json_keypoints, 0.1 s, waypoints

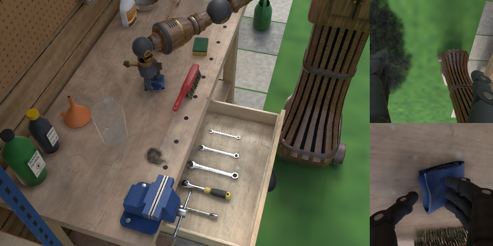R 498 -719 203, -21 -4 -98, -95 -22 21, 42, tips 0 -31 145, 23 29 147, 0 29 147, -23 29 146. L 436 370 454, 0 0 -100, 0 -100 0, 126, tips 0 76 145, 23 -74 147, 0 -74 147, -23 -74 147. Camera 1517 -176 1350, -58 -23 -78, -32 95 -5
{"right": {"points": [522.3, -713.2, 320.5, 527.1, -711.7, 196.7, 468.1, -725.4, 209.8], "thumb": [0.0, -30.7, 145.1], "index": [23.0, 29.1, 146.7], "middle": [0.0, 29.0, 146.5], "ring": [-23.0, 29.1, 146.4]}, "left": {"points": [435.9, 370.1, 573.8, 435.9, 297.0, 453.8, 435.9, 443.1, 453.8], "thumb": [0.0, 75.7, 144.9], "index": [23.0, -74.1, 146.5], "middle": [0.0, -74.1, 146.5], "ring": [-23.0, -74.1, 146.5]}}

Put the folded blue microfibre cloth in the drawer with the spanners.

{"right": {"points": [518.1, -711.7, 317.1, 522.9, -710.1, 193.2, 464.1, -725.4, 206.4], "thumb": [0.0, -30.2, 145.5], "index": [23.0, 29.4, 146.7], "middle": [0.0, 28.8, 146.3], "ring": [-23.0, 28.9, 146.3]}, "left": {"points": [435.6, 370.1, 573.5, 435.5, 297.0, 453.5, 435.6, 443.1, 453.5]}}
